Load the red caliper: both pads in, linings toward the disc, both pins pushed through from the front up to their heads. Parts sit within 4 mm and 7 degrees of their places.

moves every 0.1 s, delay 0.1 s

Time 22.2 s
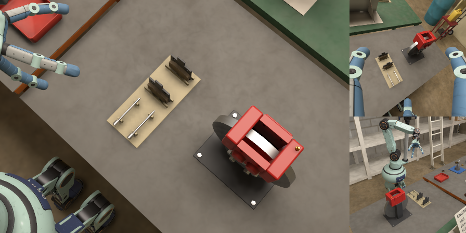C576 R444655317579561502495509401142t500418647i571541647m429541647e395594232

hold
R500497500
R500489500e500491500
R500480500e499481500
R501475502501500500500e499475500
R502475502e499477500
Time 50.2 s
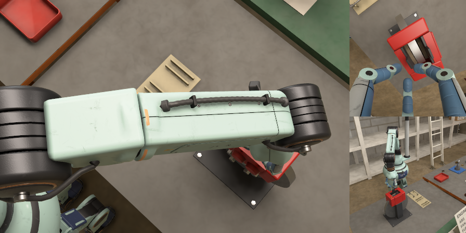C576 R537689282503600500598497480026t500478647i518511647m482510646e454600269

hold
hold
B496500500
B485501500
B470501500
B456502500
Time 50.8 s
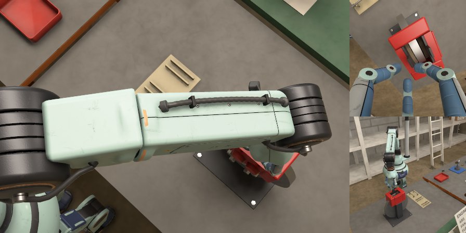C576 R535689280502600500598498480027t500478647i519511647m482510646e449600264

B448502500
B444502500
B447502500
B456502500
B470501500
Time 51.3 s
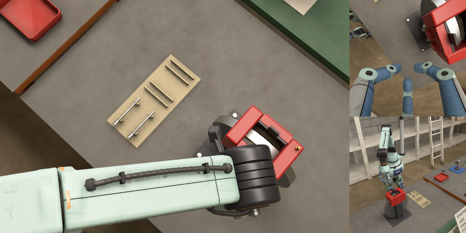C576 R517688260502600500598498480027t500478647i519511647m482510646e434600247

B486500500
hold
hold
hold
hold
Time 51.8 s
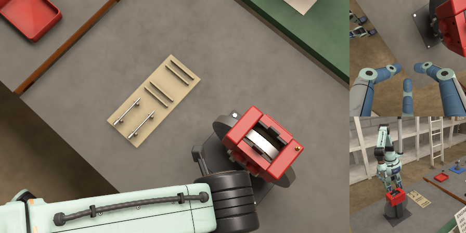C576 R512689255502600500598498480027t500478647i519511647m482510646e429600241

hold
hold
hold
R495505504500500499500
R488511508500499496500
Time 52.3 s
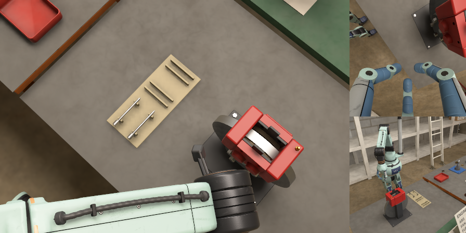C576 R512689255502600500598498480027t500478647i519511647m482510646e428600241

R480517515500498493500
R473523520500497490500
R467530524502496485500
R464533526504495482500
R462534527507495481500
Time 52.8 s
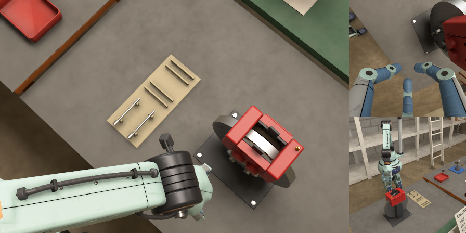C576 R498702265522597502596478485027t500478647i519511647m481510646e414590245

R463534526509495481500
R469529521509496485500
R476522517509496489500
R479520516509496491500
R477523519511496491500
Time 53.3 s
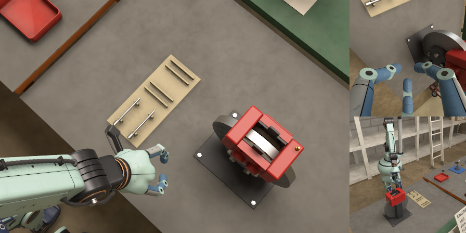C576 R484715275546587517589455487028t500478647i519511647m481510646e410588248

R470530523515496490500
R465535525519495491500
R464537526521495493500
R466540525523496495500
R472545521523498497500
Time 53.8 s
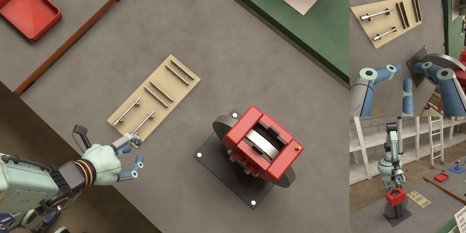C576 R468731288557570543582446479028t500478647i519511647m481510646e423601259

R478549516522500498500
R486546509519501498500
R493539504516501498500
R497529501511501498500
R499518499507501498500
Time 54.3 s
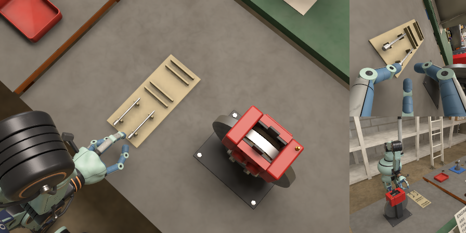C576 R458753296560547564579453460028t500478647i519511647m481510646e444641271

hold
R500503500
hold
hold
hold
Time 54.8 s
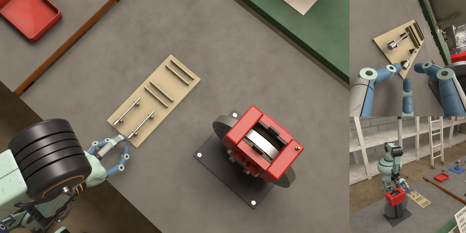C576 R457758296562542567578454457028t500478647i519511647m481510646e446651271

hold
hold
R501500501
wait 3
R503505502
R507510505
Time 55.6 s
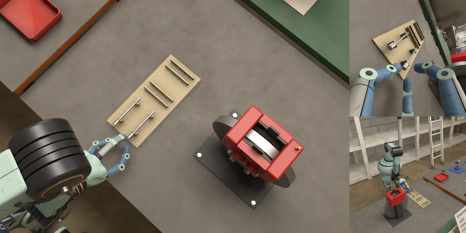C576 R458758297562542567578454457028t500478647i519511647m481510646e446651271

R509512508
R509510508500501501500
R509507508
R507504507
R504502504
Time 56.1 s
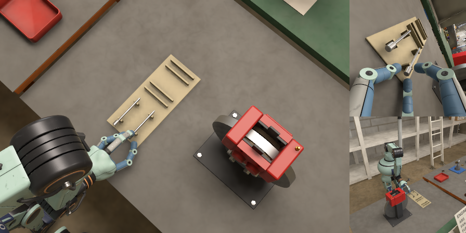C576 R463763301562542566578455456028t500478647i519511647m481510646e445654274

hold
hold
Rt500505500i496498500m504498500
hold
Rt500505500i495498500m504498500
Rt500505500i495497500m504498500
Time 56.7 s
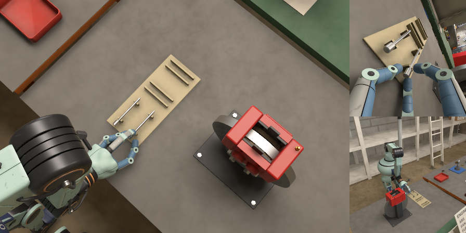C576 R463763301562542566578455456022t500482647i517510647m484509647e445654274

Rt500505500i495497500m504498500
Rt500505500i495497500m504498500
Rt500501500i500500499m504497500
Rm504497500
Rm505497500
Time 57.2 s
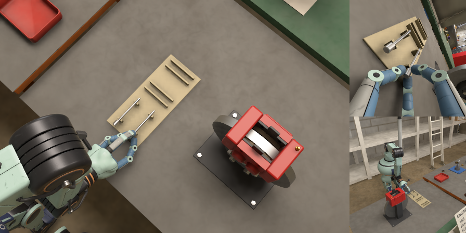C576 R463763301562542566578455456011t500487647i513508648m489506647e445654274

Rt500509496i489493495m508496495
Rt500515493i482489491m514492490
Rt500517491i480488488m517491487
hold
R500499500
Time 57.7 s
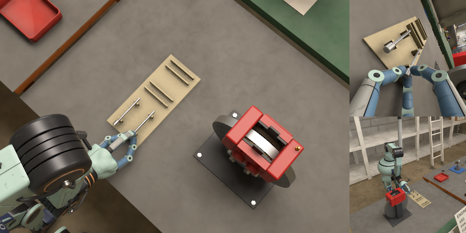C576 R463763301562542566578455456007t500488647i511507646m491505646e445654274

R500492500
R500484499
R502475497500500500500
R507467493501500499500
R517464482502500498500i483487489
